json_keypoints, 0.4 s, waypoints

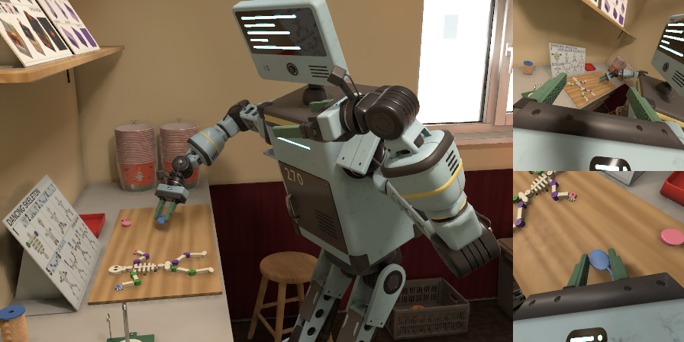R 372 -516 877, 56 40 -72, 58 -81 0, 35. L 334 336 1354, 30 -94 -16, -90 -33 27, 110. Base. Camera 868 1186 1528, -44 -86 -27, -89 46 -2
{"right": {"points": [304.8, -564.8, 963.4, 356.0, -493.8, 876.7, 388.3, -538.7, 876.6]}, "left": {"points": [298.4, 448.9, 1373.0, 275.5, 314.4, 1371.4, 393.0, 357.7, 1336.4]}, "base": [0.0, 0.0, 0.000]}

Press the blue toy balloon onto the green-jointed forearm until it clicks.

{"right": {"points": [383.3, -403.5, 971.3, 465.2, -381.9, 885.6, 467.9, -402.2, 885.6]}, "left": {"points": [298.5, 449.1, 1373.1, 275.6, 314.5, 1371.4, 393.1, 357.8, 1336.5]}}
